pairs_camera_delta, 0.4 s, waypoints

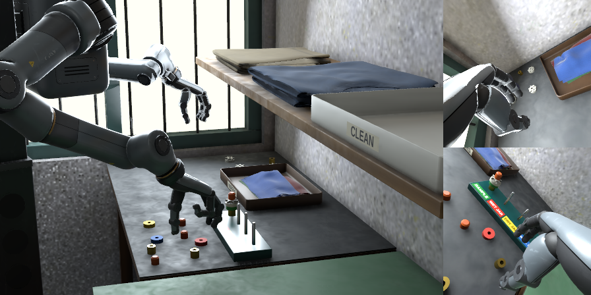R -62 172 1520, 2 97 24, 87 -14 48, 75, tips 17 1 124, 28 92 125, 6 92 125, -13 40 67. L -82 -92 2092, 5 96 27, -89 17 -41, 35, tips 17 -21 124, 26 -72 125, 6 -73 124, -15 -73 121. Base. Camera 633, -1 -97 -26

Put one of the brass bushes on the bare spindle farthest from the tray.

R: position x=-3 y=+16 z=+1 grip=-31 thumb thumb_x=+0 thumb_y=+17 thumb_z=+0 index index_x=-1 index_y=-13 index_z=+0 middle middle_x=+0 middle_y=-13 middle_z=+0 ring ring_x=+0 ring_y=+0 ring_z=-1 | L: position x=+0 y=+0 z=+0 grip=-1 thumb thumb_x=+0 thumb_y=+0 thumb_z=+0 index index_x=+0 index_y=+0 index_z=+0 middle middle_x=+0 middle_y=+0 middle_z=+0 ring ring_x=+0 ring_y=+0 ring_z=+0 | base forward=+0 left=+0 turn_left=+0.0
